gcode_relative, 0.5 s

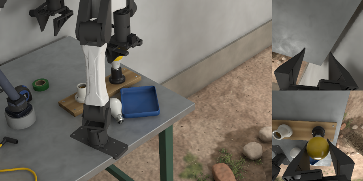R 357 -145 919, -3 2 -100, 100 3 -3, 58. L 389 225 918, -6 2 -100, 0 100 2, 75. Camera -745 -1097 1771, 65 51 -57, 58 -81 -6

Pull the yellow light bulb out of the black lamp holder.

T1 G91 G1 X-3.3 Y-2.2 Z0.1 A0.6 B-1.2 C57.2 S55.1
